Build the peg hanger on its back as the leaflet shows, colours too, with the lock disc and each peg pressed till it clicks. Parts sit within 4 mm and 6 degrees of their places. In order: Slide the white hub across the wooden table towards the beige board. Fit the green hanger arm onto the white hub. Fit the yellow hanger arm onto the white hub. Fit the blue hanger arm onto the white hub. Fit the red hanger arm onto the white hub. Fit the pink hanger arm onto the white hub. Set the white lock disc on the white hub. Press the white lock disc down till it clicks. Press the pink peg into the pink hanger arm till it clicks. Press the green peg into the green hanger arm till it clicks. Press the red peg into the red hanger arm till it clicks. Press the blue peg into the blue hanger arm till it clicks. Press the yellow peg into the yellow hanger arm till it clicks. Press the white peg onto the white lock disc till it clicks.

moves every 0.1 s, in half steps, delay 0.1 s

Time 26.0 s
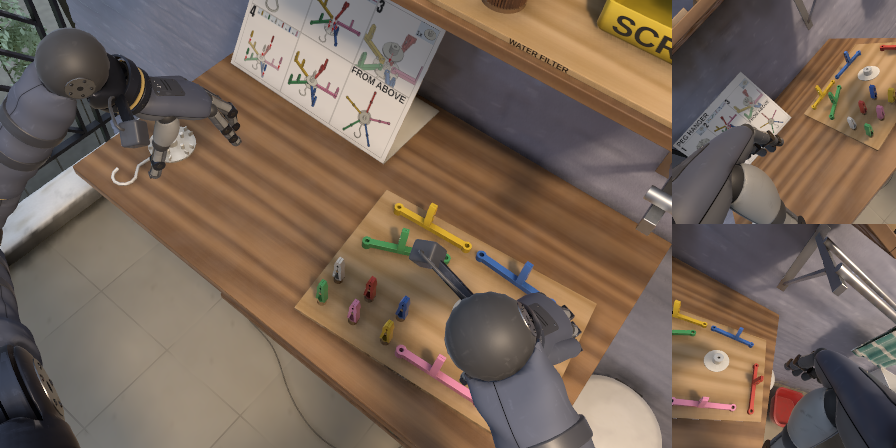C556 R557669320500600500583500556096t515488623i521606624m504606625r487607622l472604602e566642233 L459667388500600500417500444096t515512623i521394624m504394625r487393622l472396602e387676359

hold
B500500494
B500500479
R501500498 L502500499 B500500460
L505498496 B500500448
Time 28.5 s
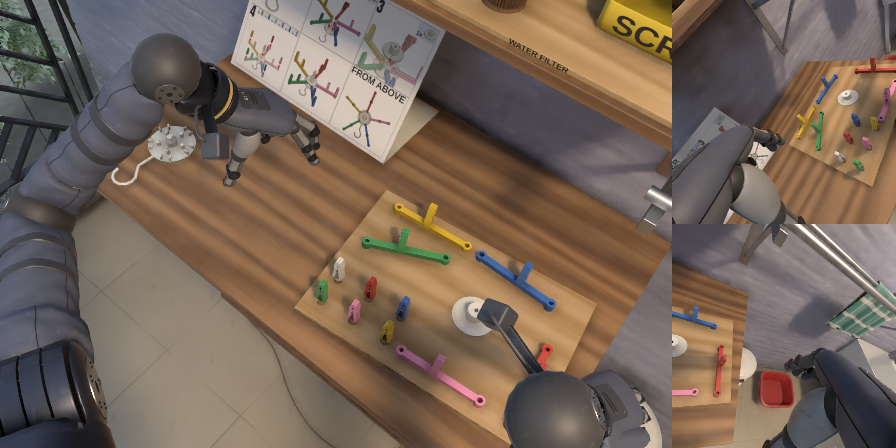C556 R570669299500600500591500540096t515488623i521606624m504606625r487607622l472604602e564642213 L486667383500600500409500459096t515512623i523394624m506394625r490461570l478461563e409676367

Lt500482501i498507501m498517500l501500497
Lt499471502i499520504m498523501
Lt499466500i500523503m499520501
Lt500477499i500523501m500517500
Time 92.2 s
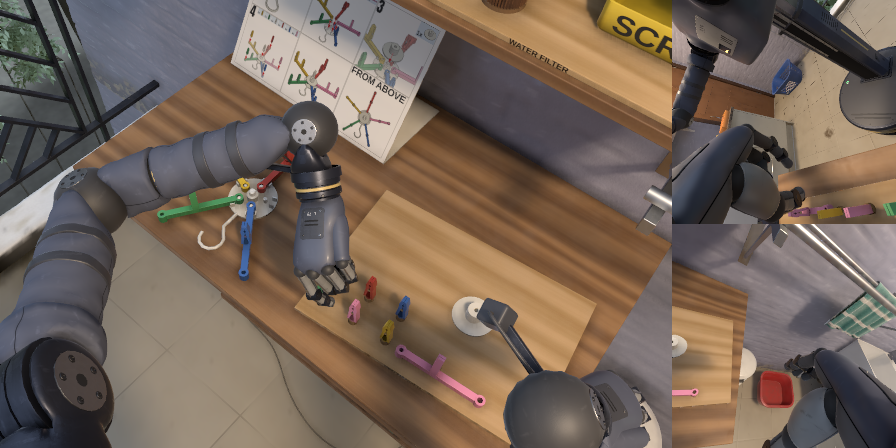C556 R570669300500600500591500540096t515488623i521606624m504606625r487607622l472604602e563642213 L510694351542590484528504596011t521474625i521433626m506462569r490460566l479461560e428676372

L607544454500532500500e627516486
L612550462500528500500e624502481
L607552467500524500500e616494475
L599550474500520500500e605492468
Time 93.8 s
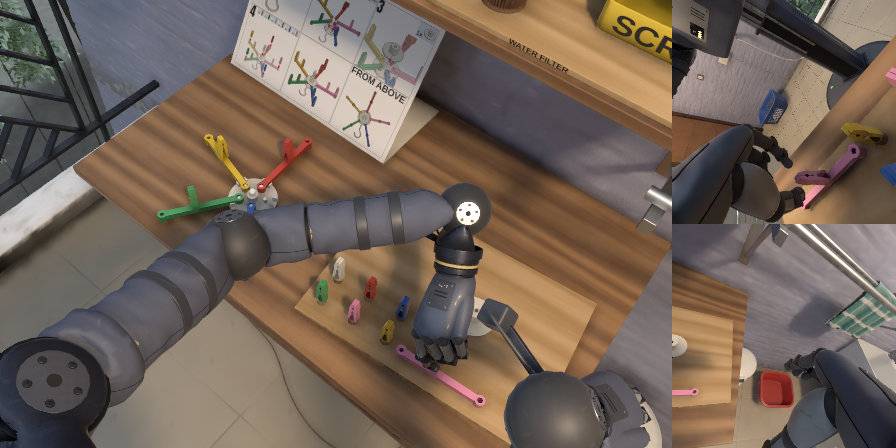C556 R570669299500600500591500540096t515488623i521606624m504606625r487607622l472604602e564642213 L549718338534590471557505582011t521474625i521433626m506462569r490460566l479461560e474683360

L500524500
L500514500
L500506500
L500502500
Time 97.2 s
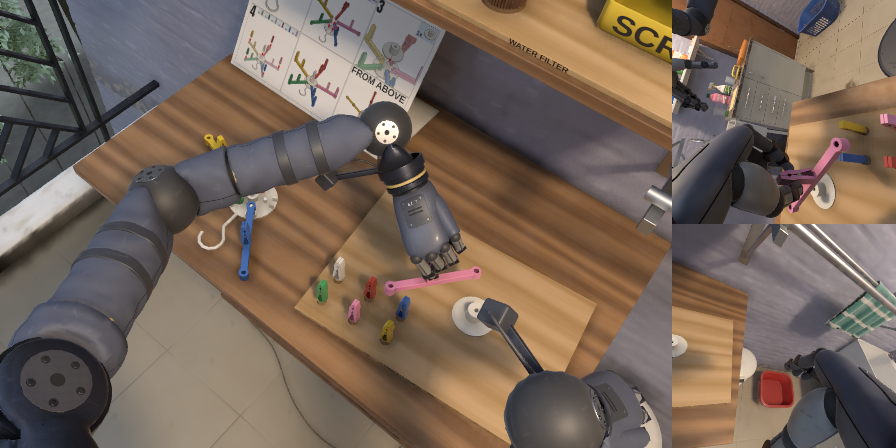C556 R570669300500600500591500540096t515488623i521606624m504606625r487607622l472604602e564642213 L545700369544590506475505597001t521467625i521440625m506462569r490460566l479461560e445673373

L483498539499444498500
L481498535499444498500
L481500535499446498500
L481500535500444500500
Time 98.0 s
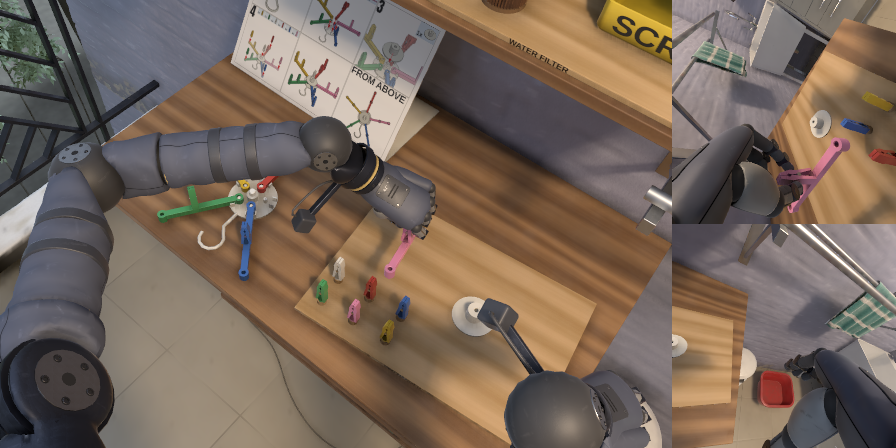C556 R570669299500600500591500540096t515488623i521606624m504606625r487607622l472604602e564642213 L536701386526589537412506547001t521467625i521440625m506462569r490460566l479461560e424664374

L478502530500444500500
L476504530502444499500
L474504531502444499500
L472504532501444498500
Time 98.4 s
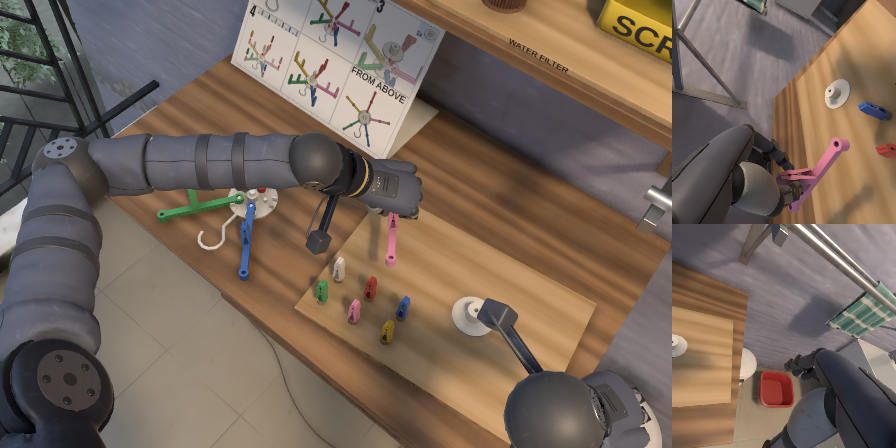C556 R570669299500600500591500540096t515488623i521606624m504606625r487607622l472604602e564642213 L531701392512589544401506514001t521467625i521440625m506462569r490460566l479461560e422663374

L471508530499444498500
L469512528500444500500
L467512529500444500500
L463514530502444499500
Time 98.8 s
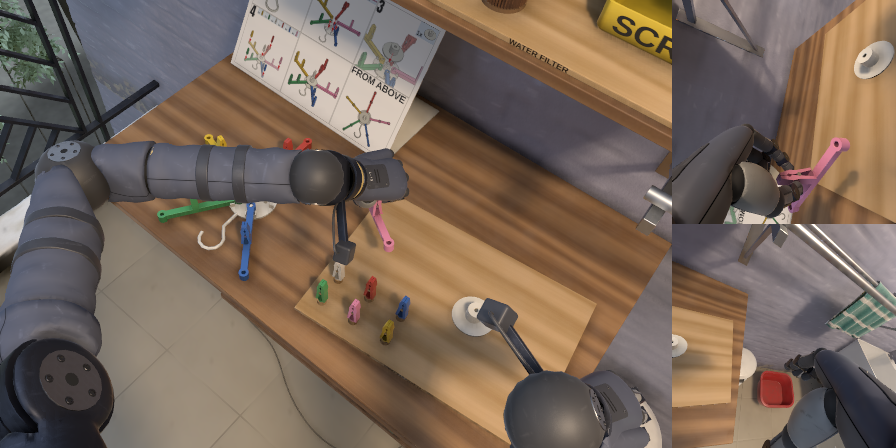C556 R570669299500600500591500540096t515488623i521606624m504606625r487607622l472604602e563642213 L524703399494589546404507473001t521467625i521440625m506462569r490460566l479461560e423665374

L461516529502444501500
L457518530501444502500
L454516529500444500500
L449518530501444502500
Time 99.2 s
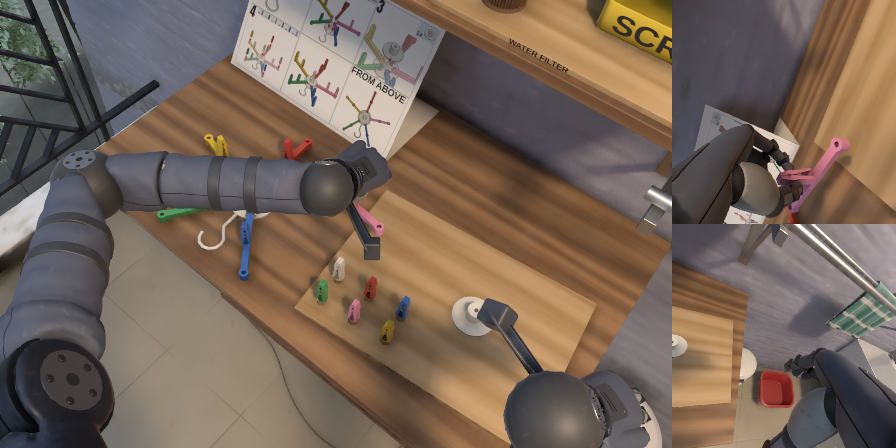C556 R570669299500600500591500540096t515488623i521606624m504606625r487607622l472604602e563642213 L515706405476589540423508436001t521467625i521440625m506462569r490460566l479461560e427669374

L444520530501446502500
L438524530501450502500
L437530528502456501500
L453538519500474500500
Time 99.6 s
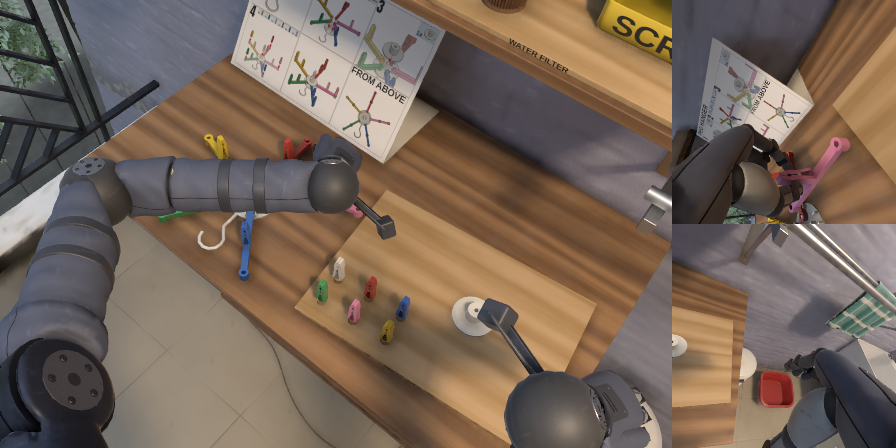C556 R570669299500600500591500540096t515488623i521606624m504606625r487607622l472604602e564642213 L501711412461588526458508410001t521467625i521440625m506462569r490460566l479461560e428672373

L474540510
L489526504
L498508499501500502500
hold
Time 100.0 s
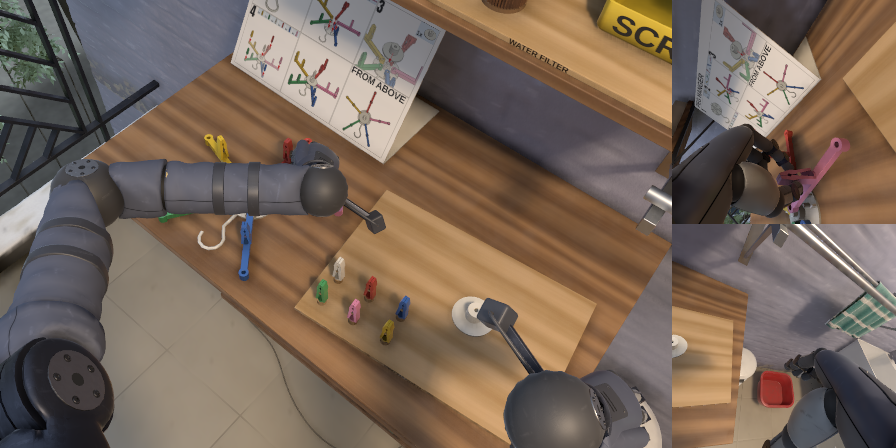C556 R570669300500600500591500540096t515488623i521606624m504606625r487607622l472604602e564642213 L495718414459588523465507407001t521467625i521440625m506462569r490460566l479461560e425672373

hold
L502506501490506503500
L505512503483510507500
L505514503487508506500
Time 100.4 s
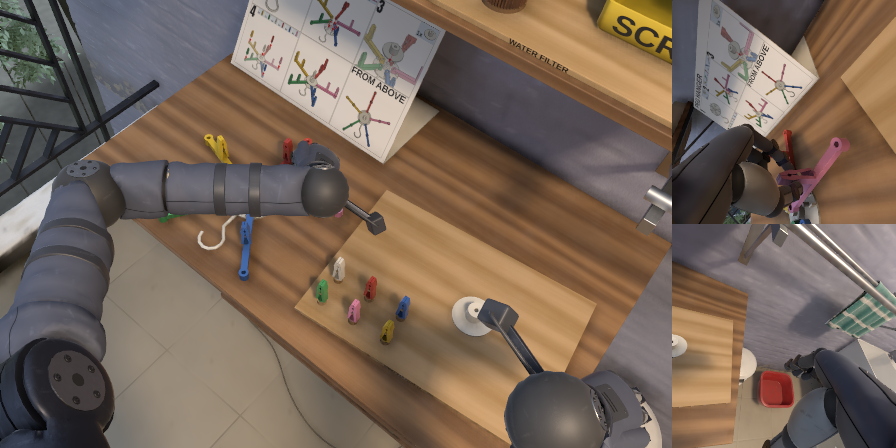C556 R570669299500600500591500540096t515488623i521606624m504606625r487607622l472604602e564642213 L495719414458588521463505407001t521467625i521440625m506462569r490460566l479461560e426672373

L502512501
L499510498
L499512498500500500500e501494502
L500512500e501494502
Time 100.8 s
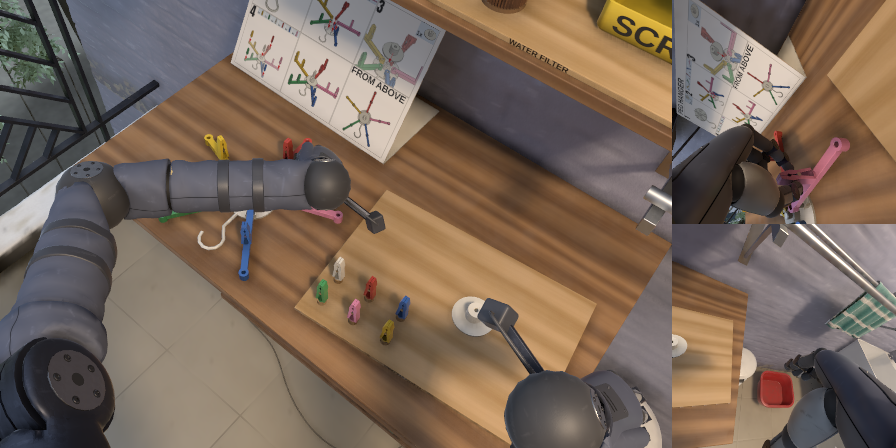C556 R570669299500600500591500540096t515488623i521606624m504606625r487607622l472604602e564642213 L496721414456588518460498408001t521467625i521440625m506462569r490460566l479461560e427673373

L499510502e500500500
L500512500
L499510498
hold
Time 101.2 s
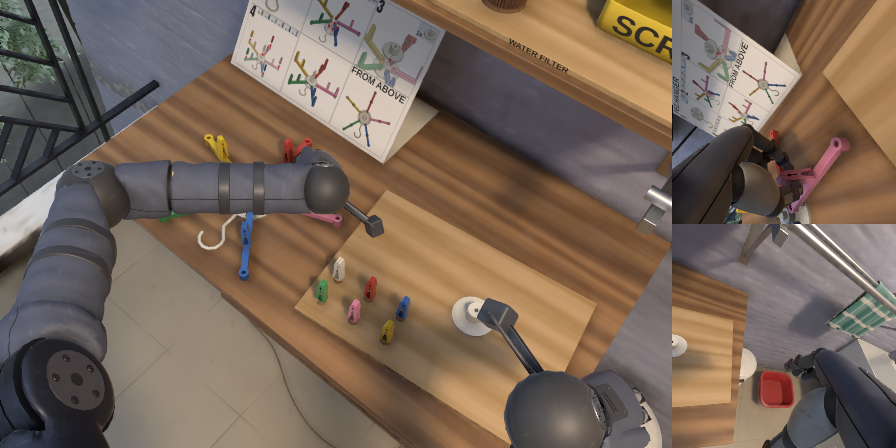C556 R570669299500600500591500540096t515488623i521606624m504606625r487607622l472604602e564642213 L496724414456588517460498408001t521467625i521440625m506462569r490460566l479461560e427673373

hold
L500500500
hold
Lt502507500i500497500
Lt506508500i499497500
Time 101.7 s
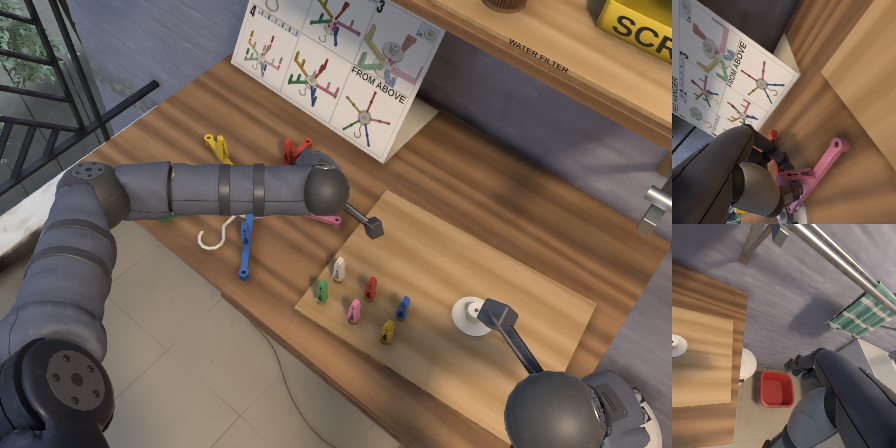C556 R570669299500600500591500540096t515488623i521606624m504606625r487607622l472604602e564642213 L496725414456588518460498408002t521468625i521440625m506462569r490460566l479461560e427673373

Lt507509500
Lt501509500i499497500
Lt496508500i500497500
Lt495505500i501497500
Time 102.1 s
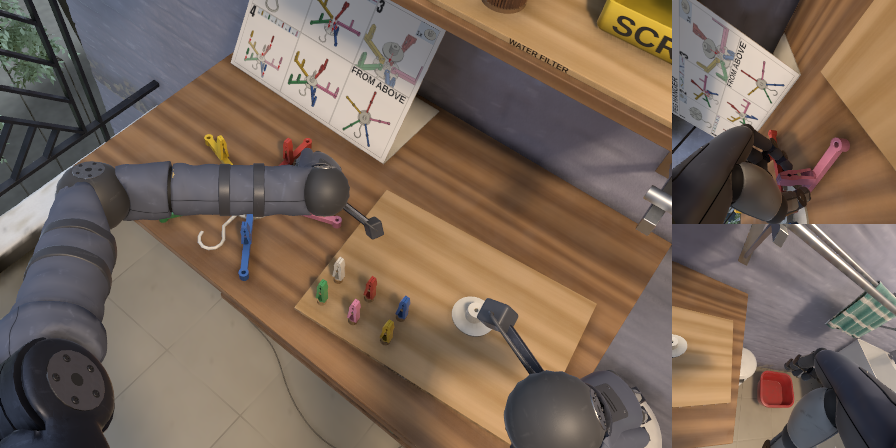C556 R570669299500600500591500540096t515488623i521606624m504606625r487607622l472604602e564642213 L496725414456588518460498408015t525479625i520436625m506462569r490460566l479461560e427673373

Lt496502500i501497500
Lt498500500i501497500
Li500497500
Li500496500
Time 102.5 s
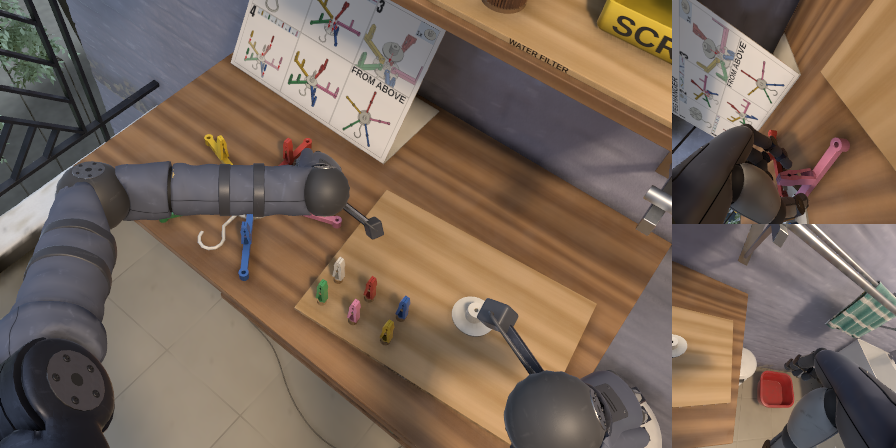C556 R570669299500600500591500540096t515488623i521606624m504606625r487607622l472604602e564642213 L496725414456588518460498408019t521481625i521433625m506462569r490460566l479461560e427673373

Li500496500
Li500496500
Li500495500
L500496500
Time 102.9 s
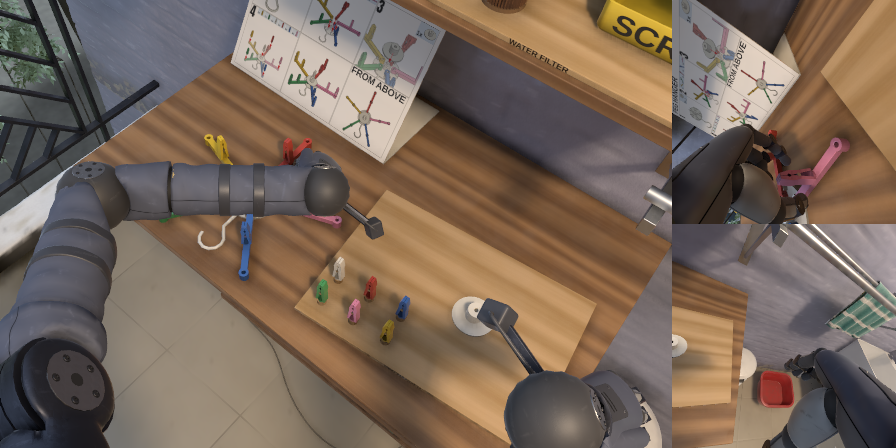C556 R570669299500600500591500540096t515488623i521606624m504606625r487607622l472604602e564642213 L496725414456588518460498408022t521481625i521427625m506462569r490460566l479461560e427673373

L500474500i500498500
L505452496
L529446479499506498500
L558456457496512495500
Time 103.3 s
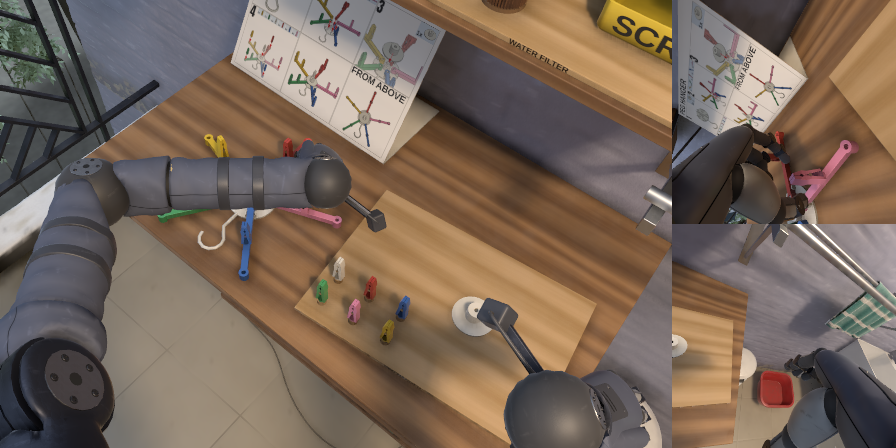C556 R570669299500600500591500540096t515488623i521606624m504606625r487607622l472604602e564642213 L498717412457589518458499409023t521481625i521425625m506462569r490460566l479461560e428672373

L580474442495524489500
L591490434493534483500
L592500432492538481500
L589502435490540480500
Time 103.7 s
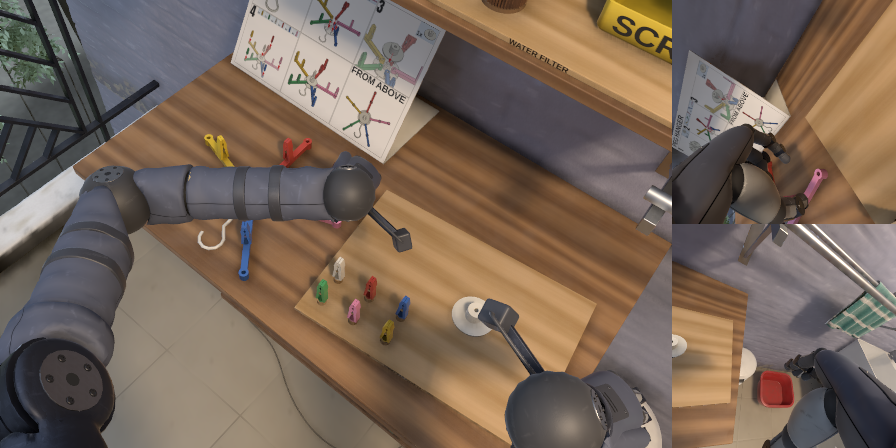C556 R571669299500600500591500540096t515488623i521606624m504606625r487607622l472604602e563642213 L515714401469593521442499418023t521481625i521425625m506462569r490460566l479461560e434675373

L588506438488542481500
L586508438486544481500
L586512440485544484500
L586514440483542484500e535516491
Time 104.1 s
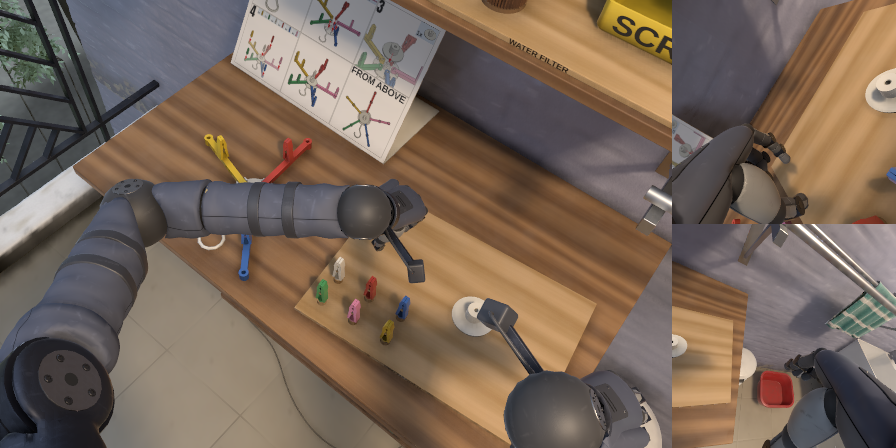C556 R570669299500600500591500540096t515488623i521606624m504606625r487607622l472604602e563642213 L534715387488597519420502440023t521481625i521425625m506462569r490460566l479461560e440680371

L588518439481542487500
L588518439481540487500
L588522439484536488500
L584522445487530491500
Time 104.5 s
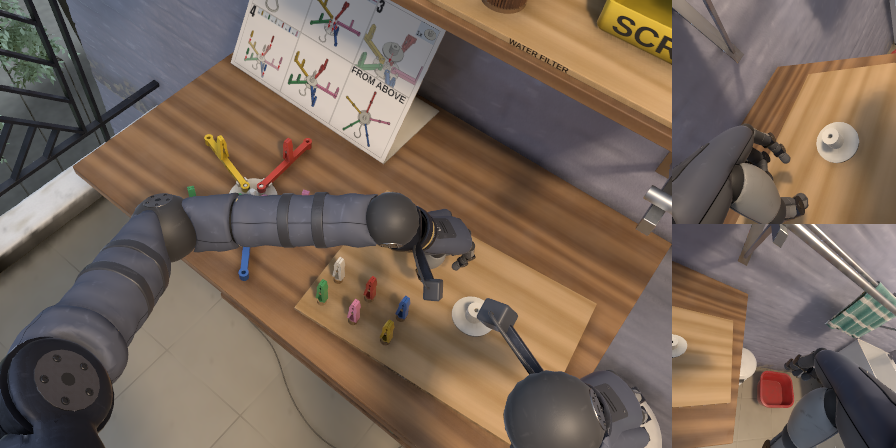C556 R570669299500600500591500540096t515488623i521606624m504606625r487607622l472604602e563642213 L556720372502600507405504469023t521481625i521425625m506462569r490460566l479461560e453685367

L566520455490522495500
L547514469493512496500
L524508482
hold
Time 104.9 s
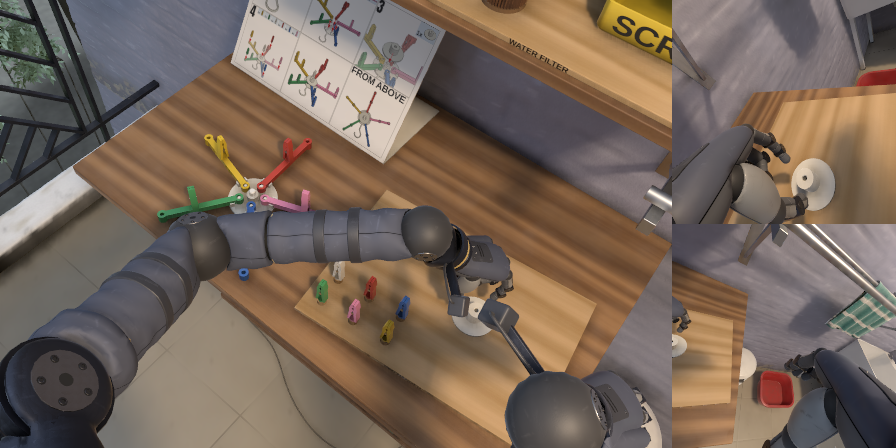C556 R570669299500600500591500540096t515488623i521606624m504606625r487607622l472604602e564642213 L567723365505600500402505479023t521481625i521425625m506462569r490460566l479461560e462688363

L500498500502500499500
hold
L500502500
L500516500
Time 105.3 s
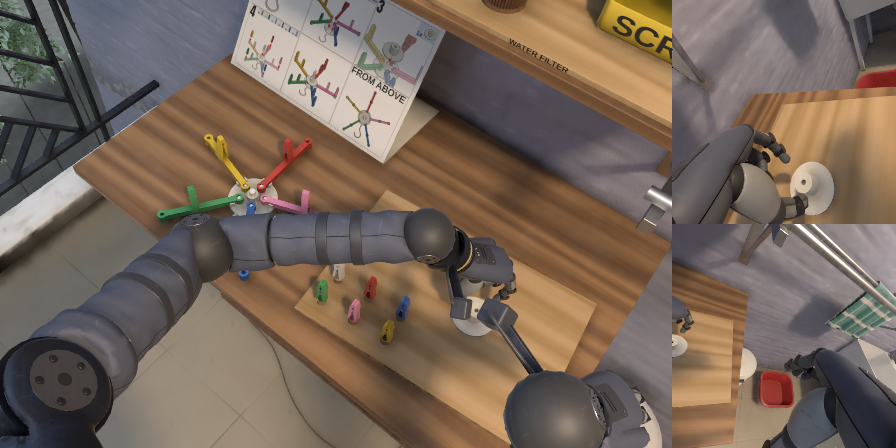C556 R570669299500600500591500540096t515488623i521606624m504606625r487607622l472604602e563642213 L567723365505600501402505480023t521481625i521425625m506462569r490460566l479461560e462688363

L501530502
L499534502
L498530501
L499520498
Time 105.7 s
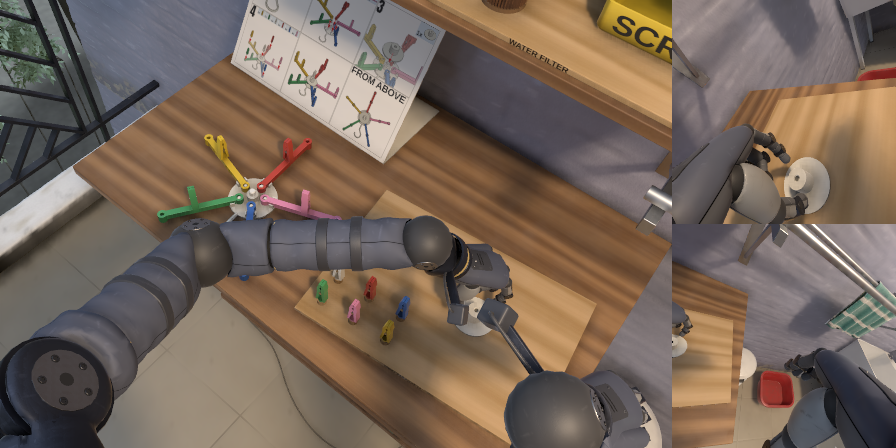C556 R570669299500600500591500540096t515488623i521606624m504606625r487607622l472604602e564642213 L567729365505600501402505480023t521481625i521425625m506462569r490460566l479461560e461690362

L501510498
L500504500
L500502500
hold
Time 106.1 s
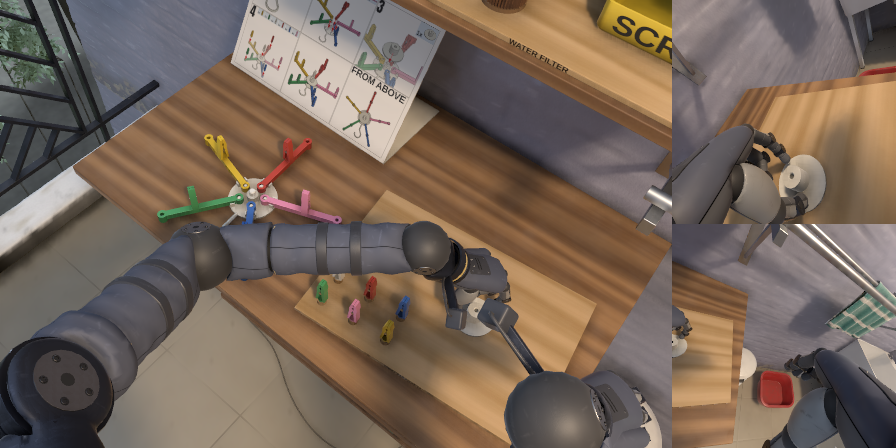C556 R570669299500600500591500540096t515488623i521606624m504606625r487607622l472604602e564642213 L567731365505600501402505480023t521481625i521425625m506462569r490460566l479461560e461691361

hold
Lt499492500i501502501
hold
Li501503501
hold
Li501502500
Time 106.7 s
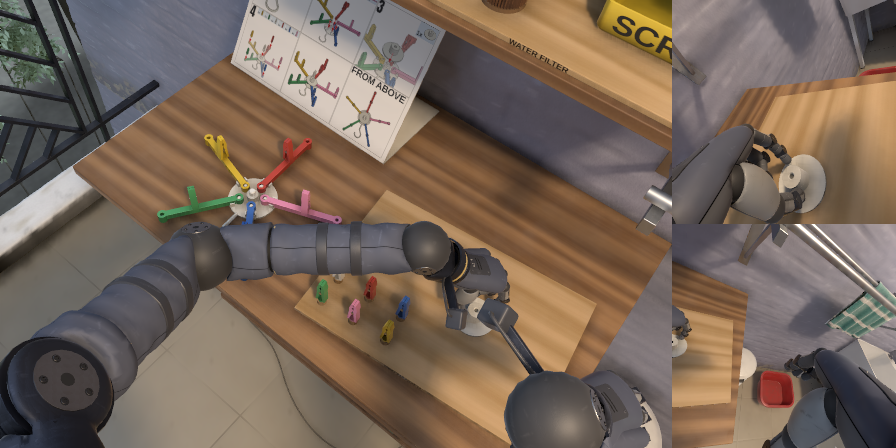C556 R570669299500600500591500540096t515488623i521606624m504606625r487607622l472604602e564642213 L567731365505600501402505480014t520474625i522427626m506462569r490460566l479461560e461691361

Li501502500
Li500502500
Li500502500
Li500502500
Li500503500
hold
Li500503500
L498496501i500503500
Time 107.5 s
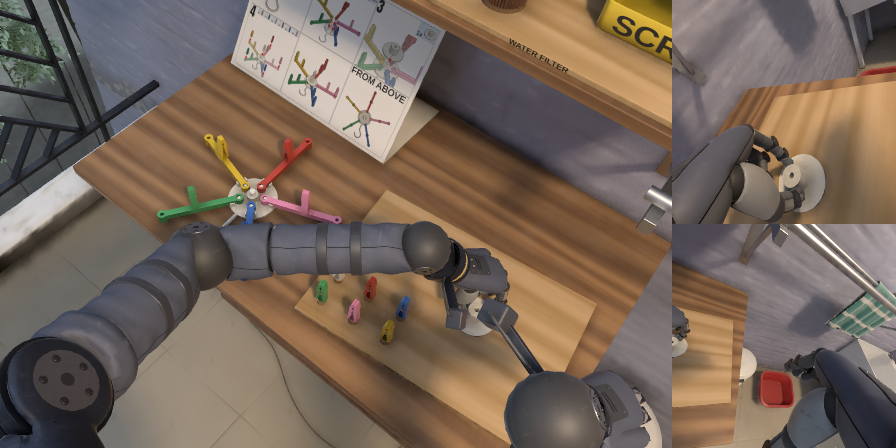C556 R570669299500600500591500540096t515488623i521606624m504606625r487607622l472604602e564642213 L567731365505600501402505480011t520473625i523432627m506462569r490460566l479461560e461691361

L497476503i499504500
L493456512
L476456545t500498500i499505499
L454466581t500497499
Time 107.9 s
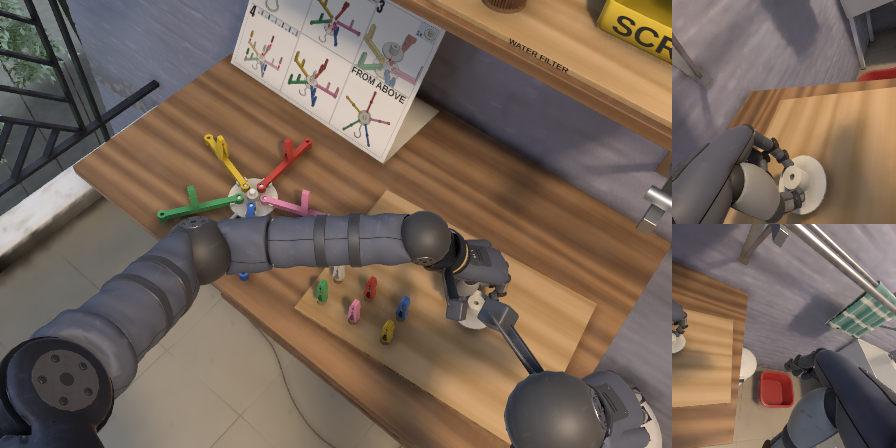C556 R571669299500600500591500540096t515488623i521606624m504606625r487607622l472604602e564642213 L565724369505600501402505480011t520474625i522435627m506462569r490460566l479461560e459688364

L437472601t501496499
L425476605t502496499
L418476602t502495499e433462527
L414474595t501494499e434460524
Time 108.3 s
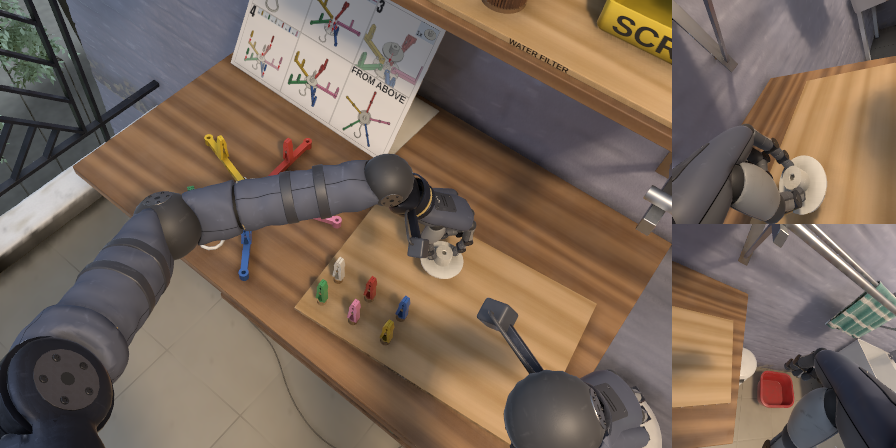C556 R570669300500600500591500541096t515488623i521606624m504606625r487607622l472604602e564642213 L552719388505600501402505480010t521474625i522436627m506462569r490460566l479461560e450683368

L408474589500506500500e432462519
L403474580500512500500
L397476573500522500500
L395476566500532500500
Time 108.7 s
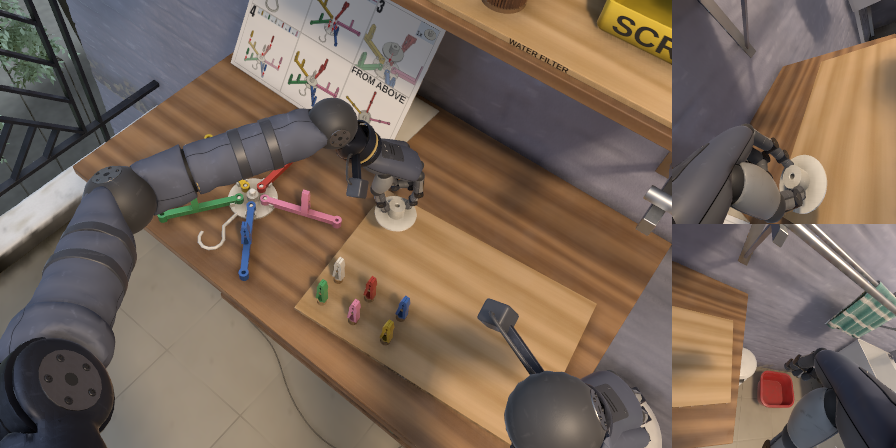C556 R570669299500600500591500540096t515488623i521606624m504606625r487607622l472604602e564642213 L529713409506600501401506488009t522473625i522435627m506462569r490460566l479461560e432673373

L392478556500538500500
L389482547500540500500
L386488537500542500500
L382494532499542498500
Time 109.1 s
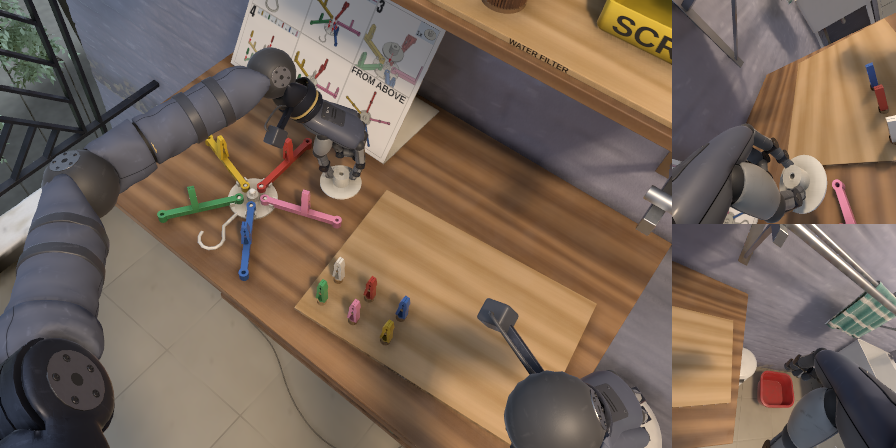C556 R570669299500600500591500540096t515488623i521606624m504606625r487607622l472604602e564642213 L509710418506600500401506513009t522473625i522435627m506462569r490460566l479461560e424668373

L380508524498538499500
L379522516498534501500
L392544508501528502500
L411562504501520502500
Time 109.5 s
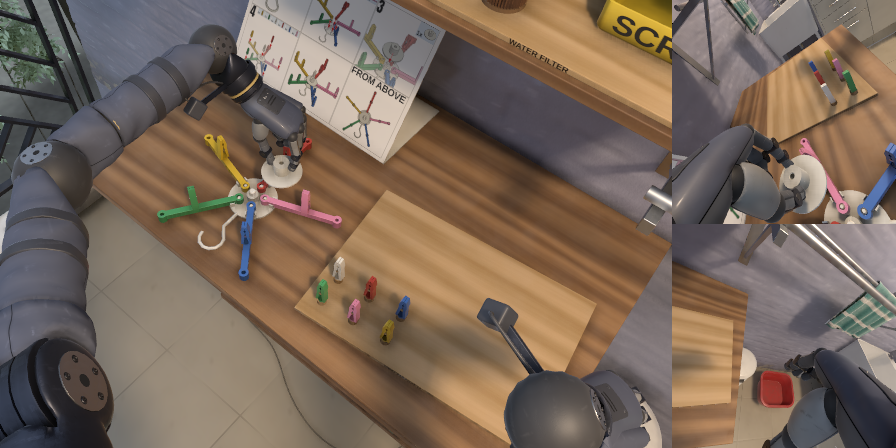C556 R570669300500600500591500540096t515488623i521606624m504606625r487607622l472604602e564642213 L483712423507600497408508538009t522473625i522435627m506462569r490460566l479461560e417664373

L439564500499512502500
L468554499
L489530499
L498510499
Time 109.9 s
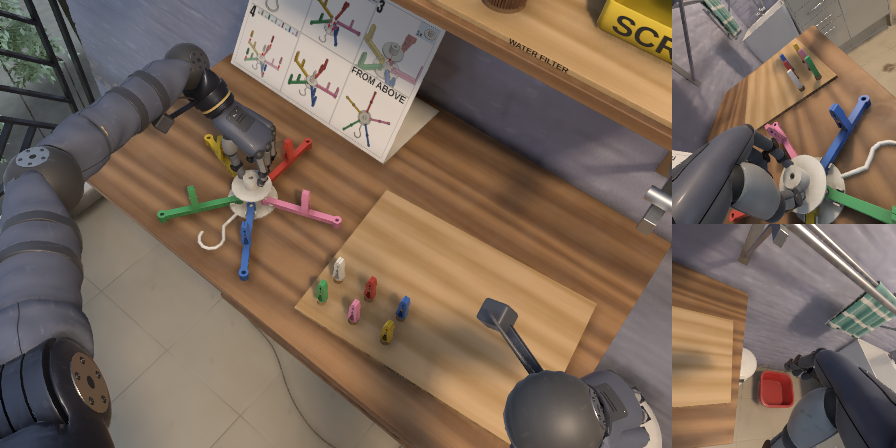C556 R570669300500600500591500540096t515488623i521606624m504606625r487607622l472604602e564642213 L472724424506600496411507545009t522473625i522435627m506462569r490460566l479461560e414665372

Le498488501
hold
hold
hold
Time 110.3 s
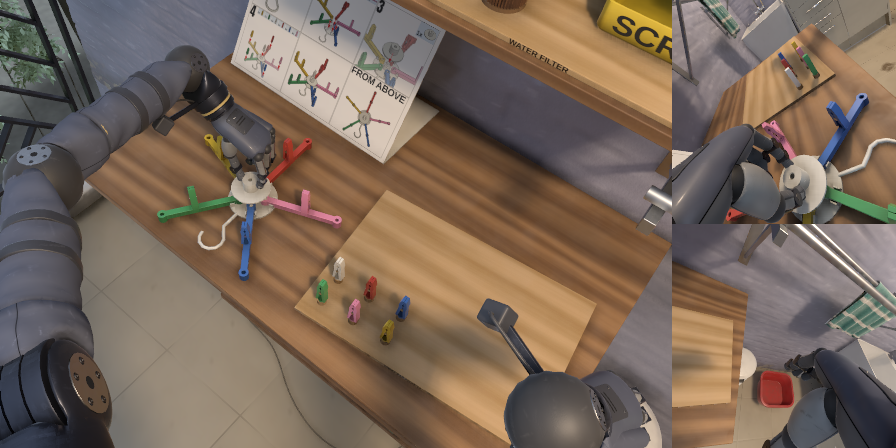C556 R570669299500600500591500540096t515488623i521606624m504606625r487607622l472604602e564642213 L472724424506600497411507545009t522473625i522435627m506462569r490460566l479461560e414664372

L500506500502500499500
L501512498
L501512498
L502510499
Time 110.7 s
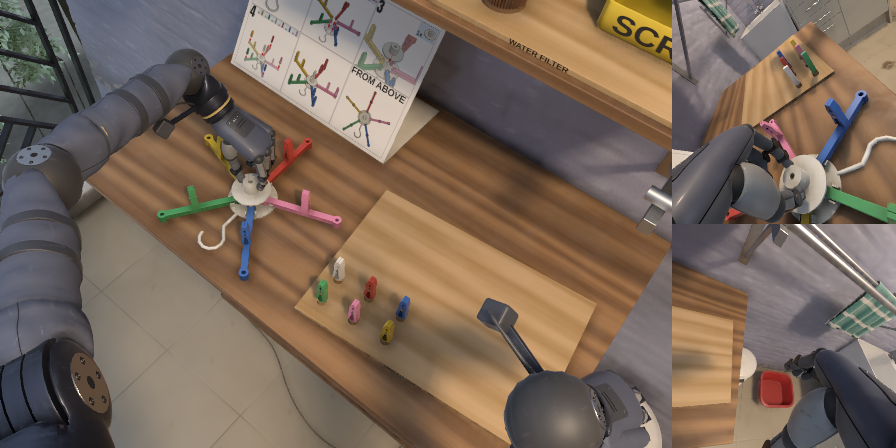C556 R570669299500600500591500540096t515488623i521606624m504606625r487607622l472604602e564642213 L472726423506600497411507545009t522473625i522435627m506462569r490460566l479461560e414664372

L500508500
L500508500
L500508500
L500506500
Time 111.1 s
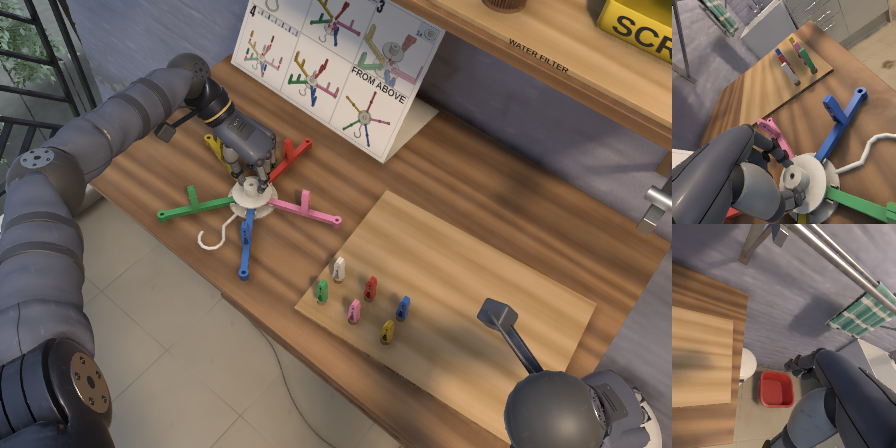C556 R570669299500600500591500540096t515488623i521606624m504606625r487607622l472604602e563642213 L472728424506600497411507545009t522473625i522435627m506462569r490460566l479461560e414666372

L499504498
hold
L500502500
hold
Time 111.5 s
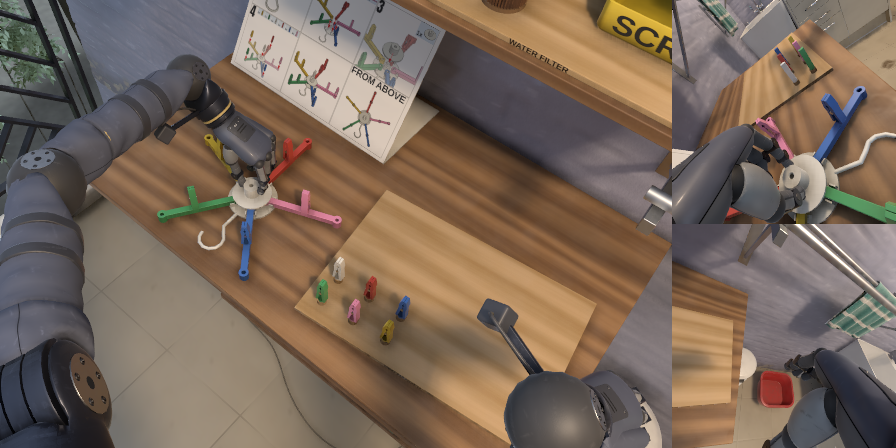C556 R570669299500600500591500540096t515488623i521606624m504606625r487607622l472604602e564642213 L472729424506600497411507545009t522473625i522435627m506462569r490460566l479461560e414666372

hold
Lt502507500i500497500
Lt504508500
Lt505509500i499498500
Lt500506500i499498500
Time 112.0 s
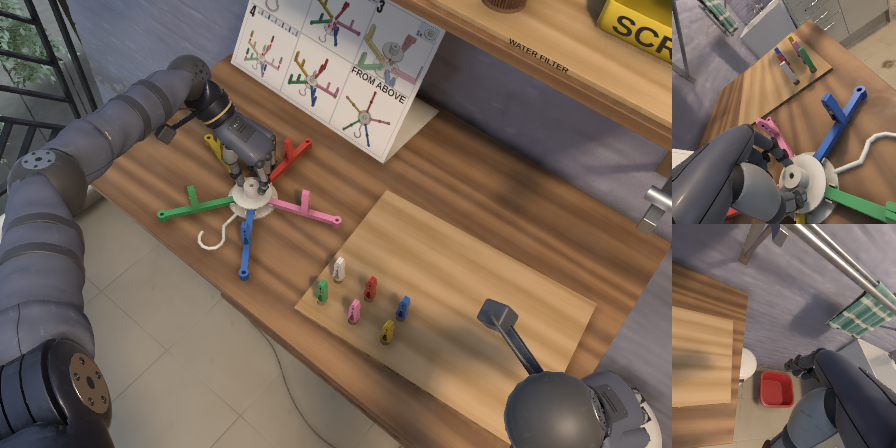C556 R570669299500600500591500540096t515488623i521606624m504606625r487607622l472604602e564642213 L472729424506600497411507545016t525479625i522432627m506462569r490460566l479461560e415666372

Lt497502500i500498500
Lt496500500i500498500
Lt497499500i500498500
Li500498500
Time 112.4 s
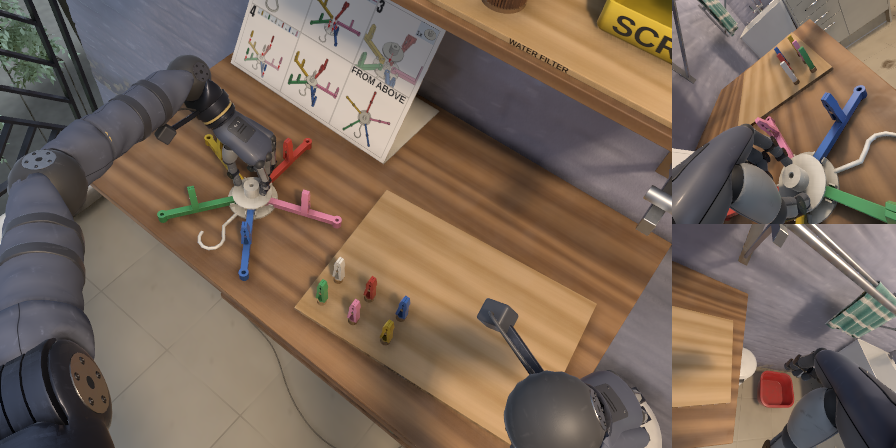C556 R570669299500600500591500540096t515488623i521606624m504606625r487607622l472604602e564642213 L472729424506600497411507545021t522482625i521430627m506462569r490460566l479461560e415666372

Li500498500
Li500498500
Li500498500
Li500498500
L500498500i500498500
L500488500501500502500i500498500
L501478498501500504500i500498500
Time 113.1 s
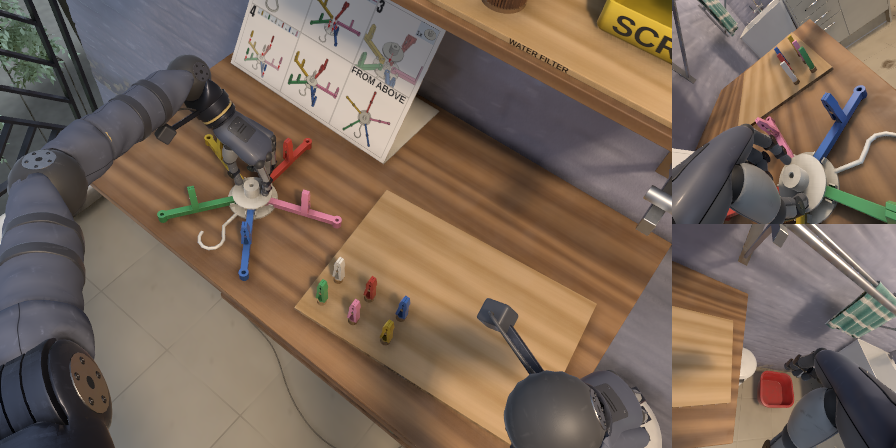C556 R570669299500600500591500540096t515488623i521606624m504606625r487607622l472604602e564642213 L472729424506600497411507545022t522482625i521426627m506462569r490460566l479461560e415666372

L508474493502500506500i500498500
L518476490502500506500i500498500
L527486485504500505500
L528496483504500505500
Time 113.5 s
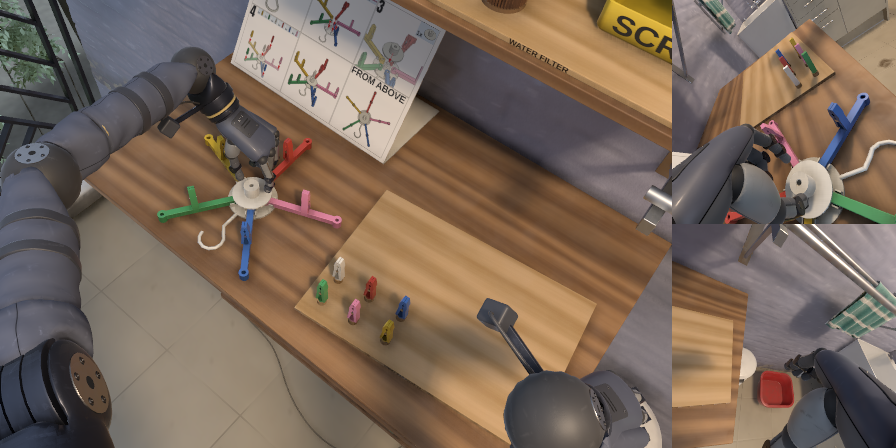C556 R570669299500600500591500540096t515488623i521606624m504606625r487607622l472604602e563642213 L474724423502600499411503545023t522482625i521424627m506462569r490460566l479461560e413663372

L519506488
L509510495
L502516499
L500518500
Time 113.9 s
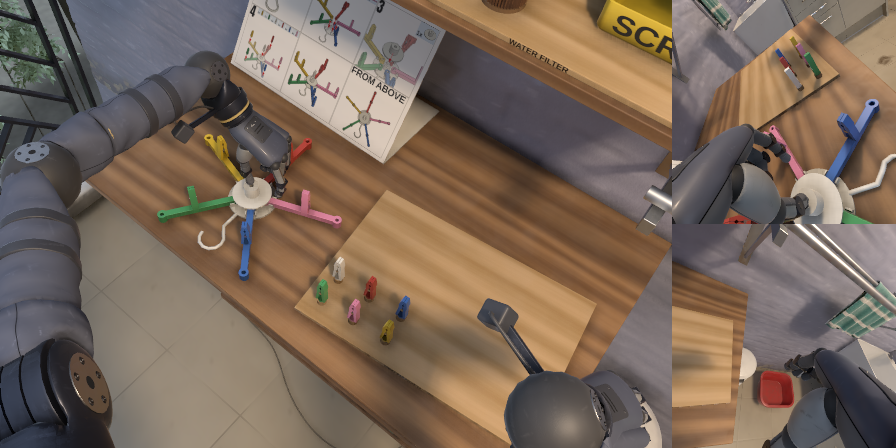C556 R570669299500600500591500540096t515488623i521606624m504606625r487607622l472604602e563642213 L478725420500600500411500545024t522481625i521423627m506462569r490460566l479461560e414664372

L500522500
L501530502
L499538502t502500500
L499544504t503500500
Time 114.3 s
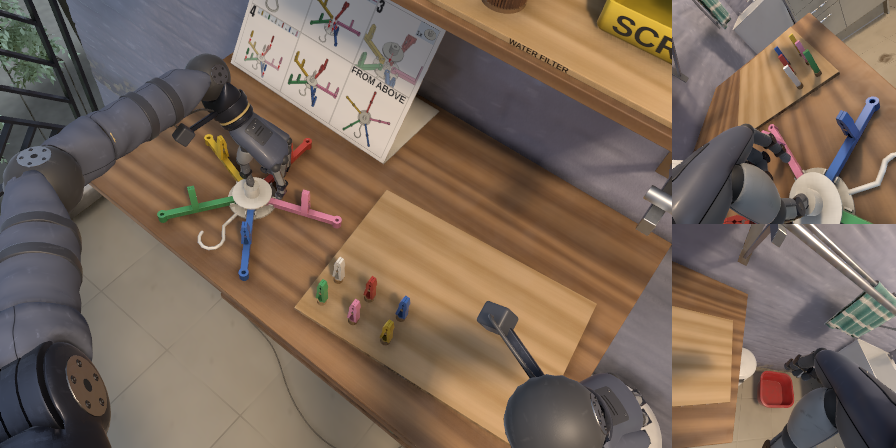C556 R570669299500600500591500540096t515488623i521606624m504606625r487607622l472604602e564642213 L478726420500600501411499545024t522482624i521423627m506462569r490460566l479461560e415665372

L499544502
Lt502500501
hold
hold
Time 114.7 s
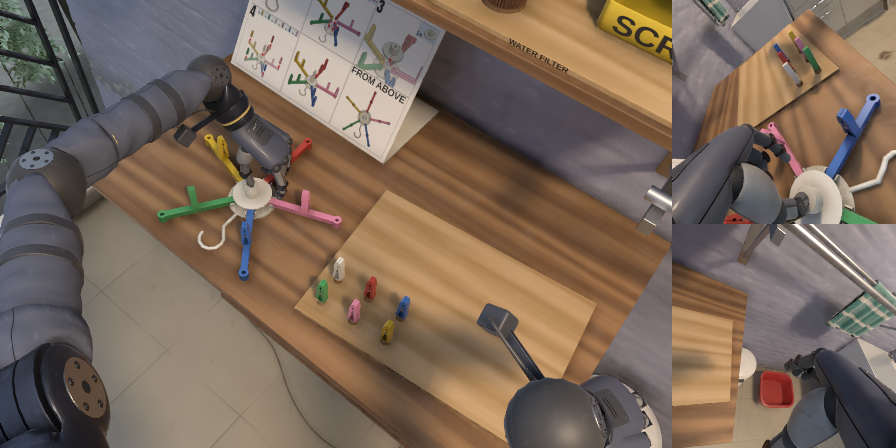C556 R570669298500600501591500540096t515488623i521606624m504606625r487607622l472604602e564642213 L478726421499600502411498545023t523481623i521423627m506462569r490460566l479461560e415665372

L499516498
L499494496
L499492498
L499492498
